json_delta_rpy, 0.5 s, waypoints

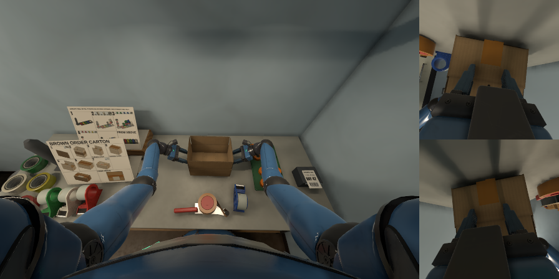R 578 -153 101, -1 79 -61, -100 0 1, 60. L 581 149 101, 0 -80 -60, 100 1 -1, 61. Base. Head 0 52. Camera 106 0 904, 61 0 -79, 0 -100 0

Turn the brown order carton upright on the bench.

{"right": {"position": {"x": 1.1, "y": -13.8, "z": -17.1}, "rotation": {"roll": -0.5, "pitch": -0.1, "yaw": -0.5}}, "left": {"position": {"x": -0.7, "y": 13.7, "z": -16.8}, "rotation": {"roll": 0.4, "pitch": -0.1, "yaw": -0.5}}}
